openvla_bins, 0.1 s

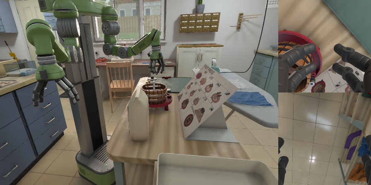R -330 33 613, 3 93 36, 100 -5 3, 126, tips 18 -74 147, 18 74 147, -18 74 147, -18 -74 147. L 133 -150 1106, 10 94 31, 83 -25 50, 28, tips 19 22 147, 18 -22 147, -18 -22 147, -18 22 147. Base. Camera 462, -3 -93 -37

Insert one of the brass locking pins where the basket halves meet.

128 128 128 128 128 128 255 128 128 128 128 128 128 128 128 128 128 128 128 128 128 128 128 128 128 56 128 128 128 128 128 128 128 128 128 128 128 128 115 143 128
